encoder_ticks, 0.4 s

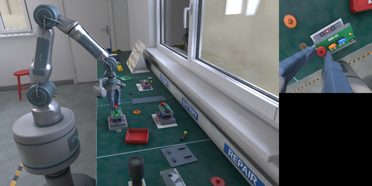R joints -9 11 129 -5 44 -135, 406 43 95, -4 -7 -100, -53 -84 8, 31. Torso joints 64. Base. Camera 647 -1026 629, -7 92 -39, 100 5 -5
1948,2169,3510,1989,2545,510,31,64,0,0,2048

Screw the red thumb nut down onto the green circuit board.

1948,2167,3513,1981,2540,441,31,64,0,0,2048
